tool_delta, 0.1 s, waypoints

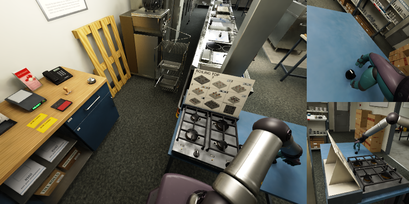R 822 828 235, -1 100 0, 100 1 -2, 50, tips 15 14 124, 24 79 125, 6 80 125, -10 40 66, -22 39 60. Base. Camera 887, 0 75 66, 100 0 0

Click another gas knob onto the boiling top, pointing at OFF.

R501501503499500500501t500500500i500500500m500500500r500500499l500500500 B500501500
